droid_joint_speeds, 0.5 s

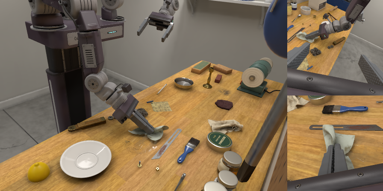R joints 7 80 89 143 43 8, 613 -149 918, 72 32 -61, 41 -91 0, 2. L joints 32 35 124 64 72 26, 382 124 1180, 21 -87 -44, -96 -27 8, 110. Torso joints 835. Camera 949 -641 1395, -53 69 -49, 77 63 6

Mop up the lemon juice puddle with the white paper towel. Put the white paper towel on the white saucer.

[0.06, 0.02, -0.07, -0.10, -0.04, 0.06, 0.98, 0.00, 0.00, 0.00, 0.00, 0.00, 0.00, 0.00, 0.000]
